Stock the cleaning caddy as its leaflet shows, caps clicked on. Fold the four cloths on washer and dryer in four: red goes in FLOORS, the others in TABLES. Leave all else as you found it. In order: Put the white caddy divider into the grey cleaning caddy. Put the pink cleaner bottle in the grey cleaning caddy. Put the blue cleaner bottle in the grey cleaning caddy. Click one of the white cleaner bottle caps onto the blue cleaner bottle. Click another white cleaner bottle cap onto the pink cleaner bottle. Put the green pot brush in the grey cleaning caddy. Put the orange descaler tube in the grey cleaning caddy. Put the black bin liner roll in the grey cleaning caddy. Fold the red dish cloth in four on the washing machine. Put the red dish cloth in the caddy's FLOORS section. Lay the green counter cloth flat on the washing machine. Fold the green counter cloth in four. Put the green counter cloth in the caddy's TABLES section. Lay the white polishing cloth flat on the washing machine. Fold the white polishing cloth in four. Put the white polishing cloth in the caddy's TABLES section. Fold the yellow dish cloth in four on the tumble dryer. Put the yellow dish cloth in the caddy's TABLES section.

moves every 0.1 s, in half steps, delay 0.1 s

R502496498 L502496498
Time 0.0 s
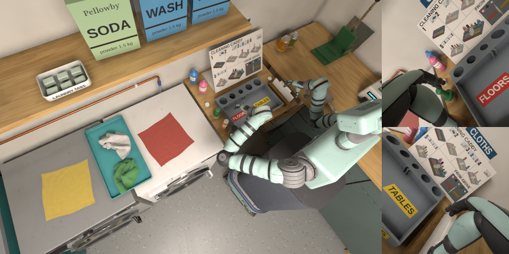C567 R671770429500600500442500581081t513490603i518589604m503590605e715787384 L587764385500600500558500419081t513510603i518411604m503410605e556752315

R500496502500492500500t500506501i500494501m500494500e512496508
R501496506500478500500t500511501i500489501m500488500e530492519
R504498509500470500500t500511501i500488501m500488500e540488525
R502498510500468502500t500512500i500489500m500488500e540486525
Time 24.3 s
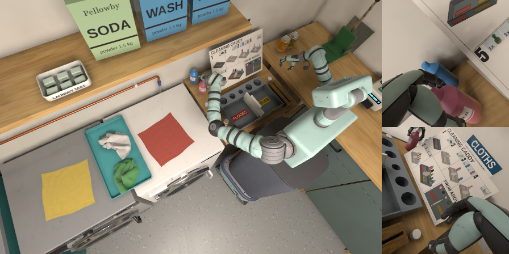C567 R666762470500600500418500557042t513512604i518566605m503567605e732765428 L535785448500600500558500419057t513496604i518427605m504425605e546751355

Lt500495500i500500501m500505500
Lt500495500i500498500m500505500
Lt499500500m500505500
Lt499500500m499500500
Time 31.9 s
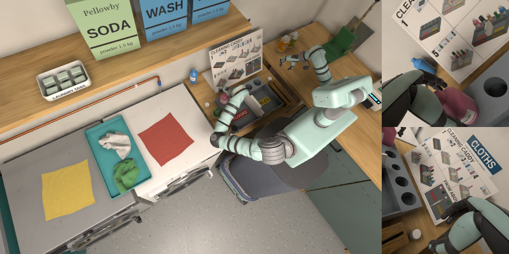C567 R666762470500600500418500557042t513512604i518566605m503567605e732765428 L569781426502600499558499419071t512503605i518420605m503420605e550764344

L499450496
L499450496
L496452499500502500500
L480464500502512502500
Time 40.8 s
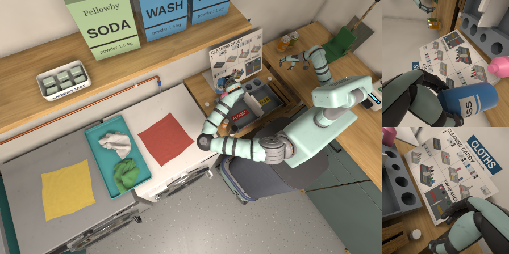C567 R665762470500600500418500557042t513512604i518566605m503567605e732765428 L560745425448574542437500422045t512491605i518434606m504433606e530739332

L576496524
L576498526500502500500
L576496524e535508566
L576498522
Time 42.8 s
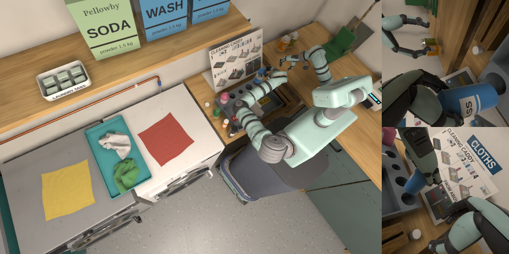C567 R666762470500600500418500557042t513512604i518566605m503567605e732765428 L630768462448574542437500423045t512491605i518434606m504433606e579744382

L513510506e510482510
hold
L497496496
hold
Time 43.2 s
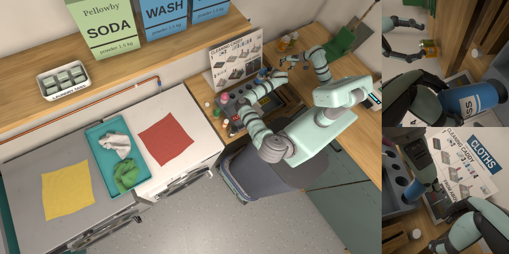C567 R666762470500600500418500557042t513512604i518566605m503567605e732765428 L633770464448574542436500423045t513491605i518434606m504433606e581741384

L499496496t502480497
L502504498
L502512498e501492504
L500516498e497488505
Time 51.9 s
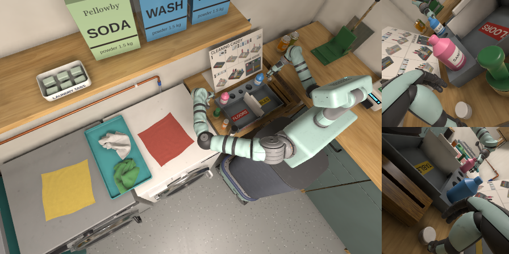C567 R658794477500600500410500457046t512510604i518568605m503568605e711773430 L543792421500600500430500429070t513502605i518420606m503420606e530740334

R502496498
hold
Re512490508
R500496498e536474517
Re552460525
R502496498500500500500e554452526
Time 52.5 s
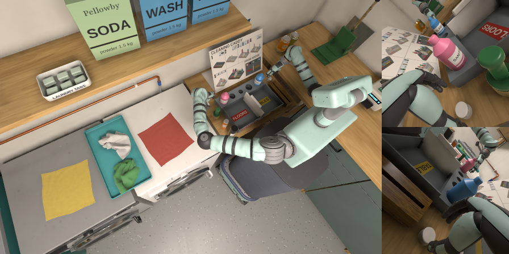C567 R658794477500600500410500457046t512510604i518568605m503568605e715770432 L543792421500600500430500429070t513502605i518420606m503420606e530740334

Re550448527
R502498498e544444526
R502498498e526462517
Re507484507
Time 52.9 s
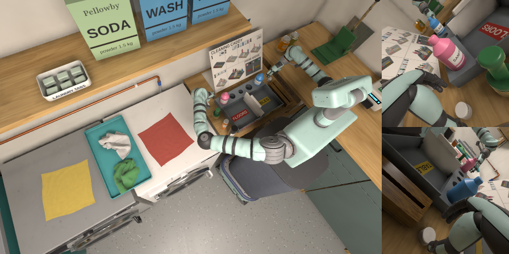C567 R658794477500600500410500457046t512510604i518568605m503568605e726759437 L543792421500600500430500429070t513502605i518420606m503420606e530740334

hold
hold
hold
R502510500 L500514498t500496500i500503500m500503500
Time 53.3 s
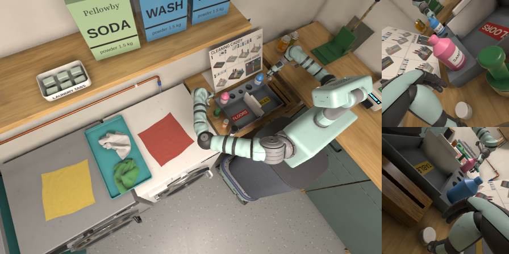C567 R658794477500600500410500457046t512510604i518568605m503568605e728757438 L543792421500600500430500429070t513502605i518420606m503420606e531740334

R502522500 L498530500t500491500i500508500m500509500
R502526498 L496536501t500498500i499500500m501500500
R502526498 L498534500t500492500i500504500m500502499
R502520498 L500526498t500497500m500503500
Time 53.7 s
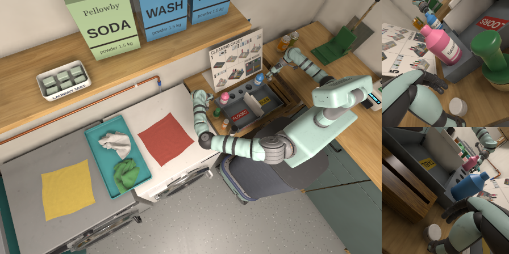C567 R659800478500600500410500457046t512510604i518568605m503568605e727759437 L542799421500600500430500429061t513497605i518423606m503424606e532743335

R502516498 L500518498t500496500i500503500m500505500
R502514498 L500514498t500497500i500503500m500505500
R500512498 L502512498i500504500m500504500
R500506498 L502506498
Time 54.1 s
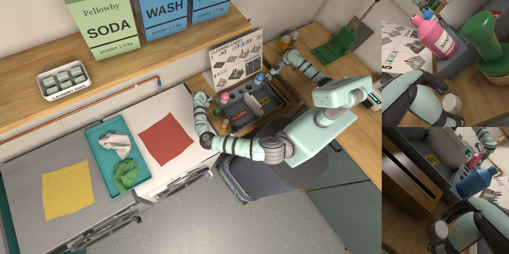C567 R659804478500600500410500457046t512510604i518568605m503568605e726761436 L542804422500600500430500429052t513492605i518427606m503428605e534746336

Lt500498500i500500499m500501500
Lt500490499i500505499m500504499
Lt500500499i500501500m500500499
Rt500503500i500497500m500498500 Lt500499500i500503500m500502500
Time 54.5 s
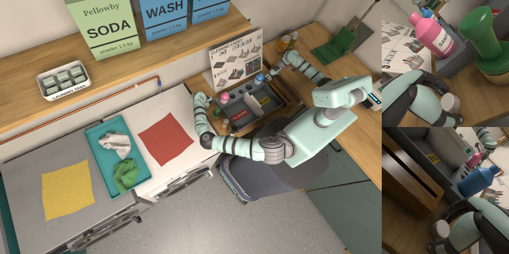C567 R659805478500600500410500457046t512510604i518568605m503568605e726761435 L542804422500600500430500429043t513487604i518431605m503432605e534747336

Rt500506500i500495500m500495500 Lt500497500i500505500m500504500
Ri500495500 Lt500496500i500505500
Rt500505500i500495500m500495500 Lt500496500i500505500m500505500
Rt500504500i500495500m500495500 Lt500496500i500504500m500504500
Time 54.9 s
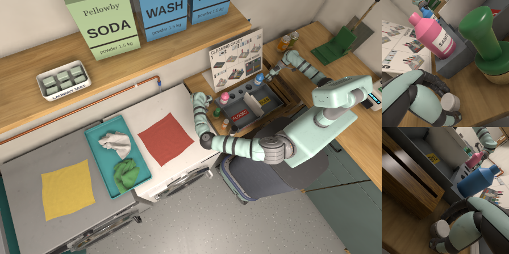C567 R659805478500600500410500457037t513515604i518564605m503564605e726761435 L542804422500600500430500429037t513485604i518436605m503435605e534747336

Rt500504500i500495500m500495500 Li500505500m500504500
Rt500504500i500495500m500495500 Lt500497500i500504500m500504500
Rt500504500i500495500m500496500 Lt500497500i500504500m500504500
Rt500504500i500495500m500496500 Lt500496500i500504500m500504500
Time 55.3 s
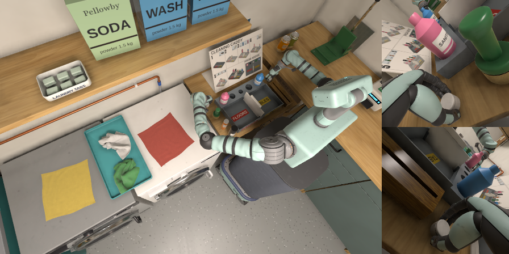C567 R659805478500600500410500457027t513519605i518558605m503558605e726761435 L542804422500600500430500429029t513482604i518441605m503440605e534747336

Rt500499500i500501500m500495500 Li500504500m500504500
Ri500501500m500498500 Lt500501500i500502500m500504500
Rt501514497i500492498m500497499 Lt500499500m500499500
Rt502525492i499484495m500495497 Lt501487497i500507498m500502499
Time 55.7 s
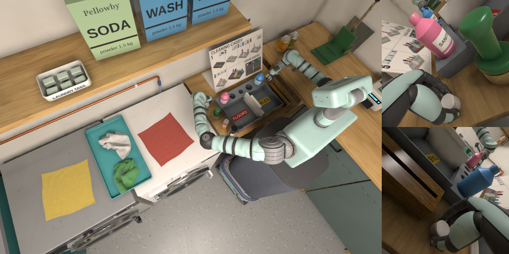C567 R659805478500600500410500457026t513518605i518558605m503555605e726761435 L542804421500600500430500429025t513481605i518443605m503444605e534747336

Rt501518495i499489497m500497498 Lt502474491i499515495m500506497
Rt502518495i499488497m501494498 Lt503467486i499520492m500511496
Rt502520493i499486495m501493497 Lt503470487i499520492
Rt502522492i499484494m501492497 Li499521492m501512496
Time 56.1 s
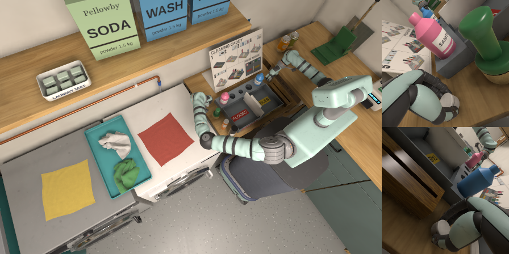C567 R659805478500600500410500457022t512522604i518556605m503556605e726761435 L542804422500600500430500429020t513476604i518444605m503443605e534747336

Rt502523492
hold
R500494498t503525491i500484494m500492497 L502494498
R500482498 L502482498
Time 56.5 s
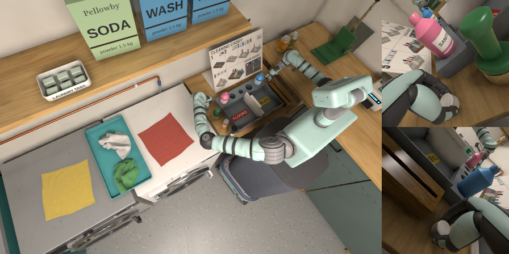C567 R659805478500600500410500457021t512522604i517555605m504556605e726761435 L542804421500600500430500429020t513476604i517445605m503443605e534747336

R502470498t503526490i500483494m500491497 L500470498
R502464498 L500464498
R502458498t504527490 L502460498
R500438498t504527489i498482493m501490496 L502438498
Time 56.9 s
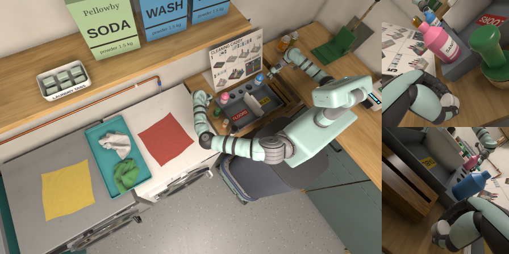C567 R659799478500600500410500457021t512522604i519555605m503556605e727759437 L542798422500600500430500428020t513476604i517445605m503443605e533744335

R500418498t504528489 L500418498
R502408498e510460522 L500410498
R497410494t505530487i498480492m501489496 L504410497
R473424485 L527424501
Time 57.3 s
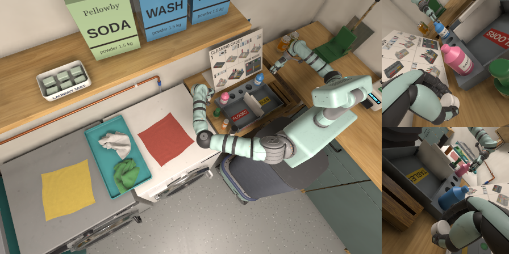C567 R659781477500600500410500457021t512522604i518555605m503556605e730751441 L542781422500600500430500428020t513476604i517445605m503443605e529736334

R450440473 L550440505e496468509
R441448467 L558448505e496468513
R439452467 L560454507
R448472472 L560474507
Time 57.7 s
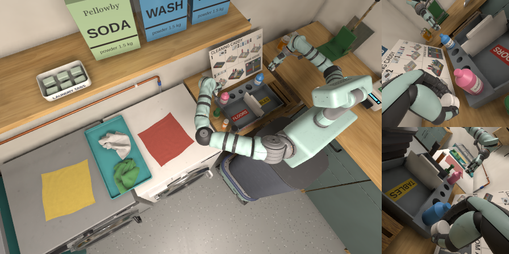C567 R648768472500600500410500457021t513522604i516555605m504555605e727745446 L553768423500600500430500428020t513476604i517445605m503443605e527728335

R456490474 L560492507
R459500475 L560502507
R459502477 L556504505
R459502477 L535506501
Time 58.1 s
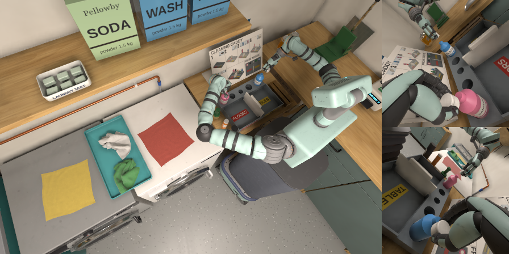C567 R637767467500600500410500457021t514522604i516555605m504555605e720744449 L566767425500600500430500428020t513476604i517445605m503443605e528727339

R463502479 L512508498
R477506484t502530487
R493508493e489516494 L499500496
hold
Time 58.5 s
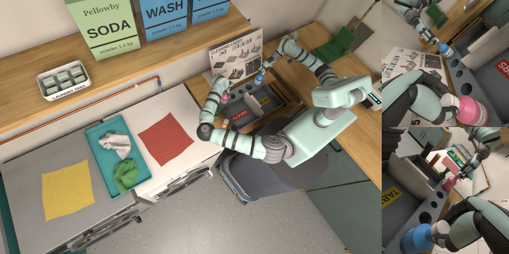C567 R631768464500600500410500457021t513522604i516555605m504555605e715746450 L569769425500600500430500429020t513476604i517445605m503443605e529728341

hold
hold
hold
R502498498 L500498498t502471488m501513495
R501500496 L502500498
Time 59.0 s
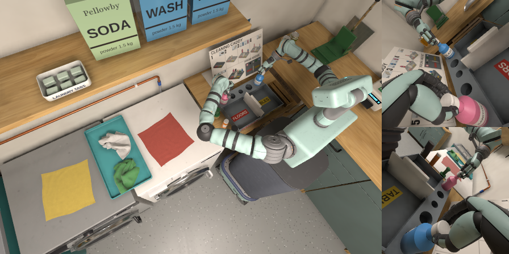C567 R631769464500600500410500457021t513522604i516555605m504556605e714748449 L569769425500600500430500429020t513476604i517445605m503443605e529728341

R503500495500500502500
L501500496502500498500
R504500497 L501502496
R502504498 L502504498
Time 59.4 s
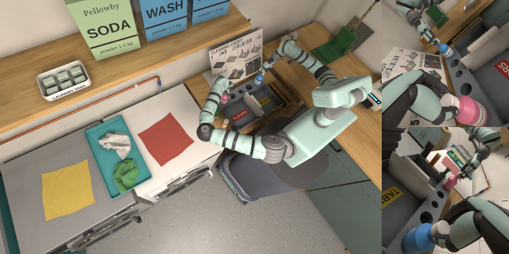C567 R631770463499600500410499457021t513522604i516555605m504556605e715748448 L569769425501600500430501429020t513477604i517445605m504444605e529729340

R500506498 L502504498
R500506498 L500504498
R502504498 L500506498
R502504498 L502506498
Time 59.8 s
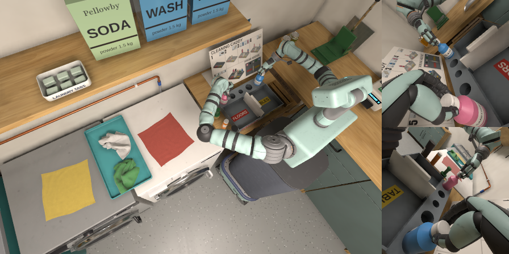C567 R631771463499600500410499457021t513522604i516555605m504556605e715749448 L569771425501600500430501429020t513477604i517445605m504444605e529730340

R500506498 L502504498
R500506498 L500504498
R502504498 L500504498
R502504498 L502504498
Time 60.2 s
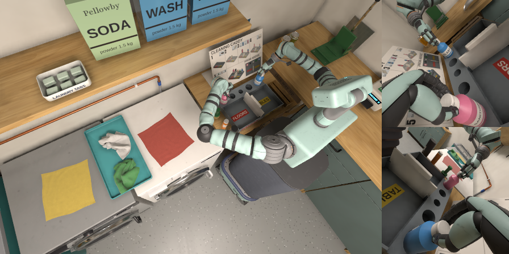C567 R632773464499600500410499457021t513522604i516555605m504556605e715750447 L569773425501600500430501429020t513477604i517445605m504444605e529731340

hold
hold
L500498498
hold
hold
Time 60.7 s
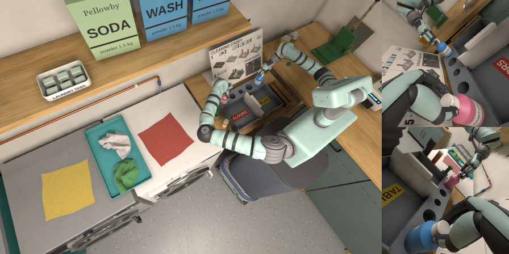C567 R632774463499600500410499457021t512522604i516555605m504556605e715751447 L569774425501600500430501429020t513477604i517445605m504444605e530731340

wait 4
R500500498 L499502496
R500502498 L502504498
R500504498 L500506498
R500506498t502530487m500489495 L500508498
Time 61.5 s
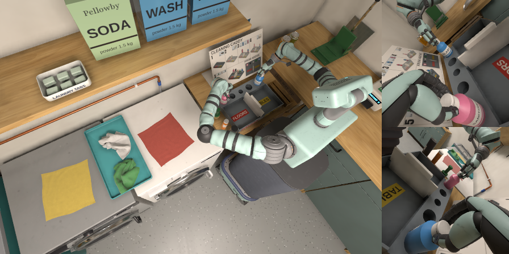C567 R632774463499600500410499457021t512522604i516555605m504556605e715751447 L569774425501600501430501429020t513477604i517445605m504444605e530732340

R500508498 L500510498
R500510498 L500512498
R500512500
R500514500 L498514498
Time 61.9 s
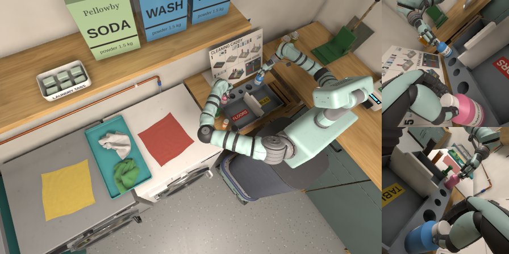C567 R632774463499600500410499457020t511522604i516555605m503555604e715751447 L569774425501600501430502428020t512477604i517445605m504444605e530732340

R500516500 L498516498
R500518500t505531487m501490497 L498518498
hold
Lt504469486m500511496
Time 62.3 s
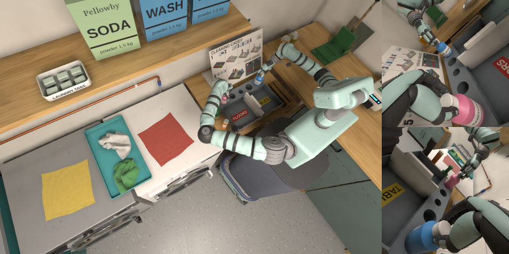C567 R632775463498600500410499457020t511522604i516554605m503555604e715751447 L569774425501600501430502429020t512477604i517445605m504444605e530732340

hold
hold
R500512502 L498512500
R500508502 L498508500
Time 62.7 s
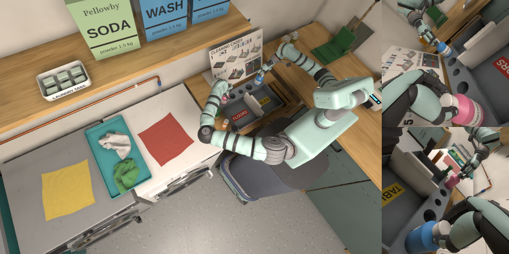C567 R632775463498600501410499457020t511522604i516554605m503555604e715751447 L569774425501600501430502429020t512476604i517445605m503444605e530732340

R500504502 L498504498
R500502500 L498502498
R500498500 L500498498
R502494500 L500494498
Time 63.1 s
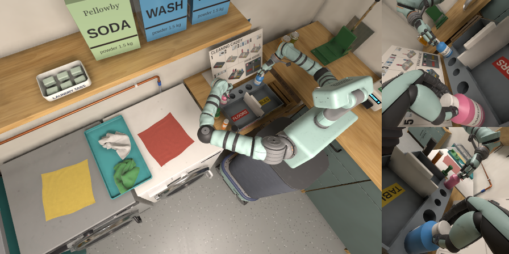C567 R631774463499600500410499457020t512522604i516554605m503555604e715751447 L569774425501600501430502429020t512477604i517445605m503444605e530732340

R502492498 L500490498
R502488498 L502488498
hold
R501494496
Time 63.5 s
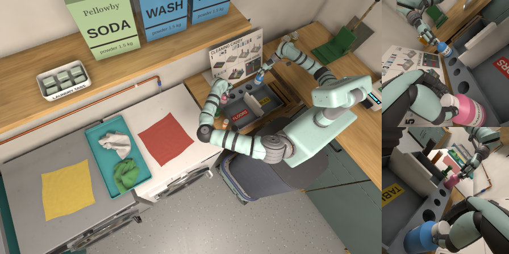C567 R631773464499600500410499457021t512522604i516555605m503556605e715750447 L569773425501600500430501429020t512477604i517445605m503443605e529731340

hold
hold
L500496498
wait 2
R501498496
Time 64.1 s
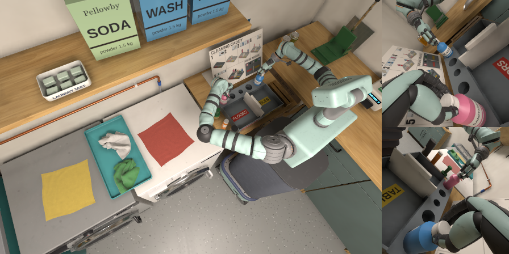C567 R631773464499600500410499457021t512522604i516555605m503556605e715750448 L569773425501600500430501429020t512477604i517445605m503443605e529731340

hold
hold
hold
R502494498 L502500498
R502488498 L502502498
